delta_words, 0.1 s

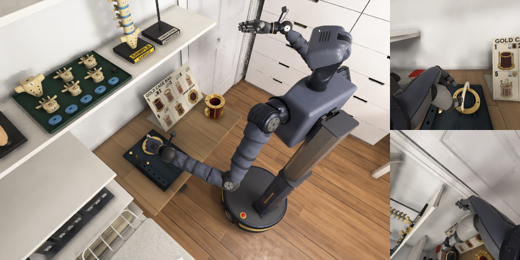R 299 685 1178, -85 4 -52, -51 9 85, 96, tips 15 -12 123, 21 106 124, 4 106 125, -13 107 122, -28 104 102. L -221 1058 658, -5 81 59, 94 24 -25, 19, tips 15 -23 124, 15 -70 125, 6 -43 74, -10 -40 66, -22 -39 59. Base. Camera 2058, 0 82 57, 100 0 0

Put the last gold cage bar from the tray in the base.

R right 0t500500500 L left 42 down 13 near 31 tipaway 2 ccw 15 tipright 4 close 1t500500500i500500500m500500500r500500501l501500500 B500500500
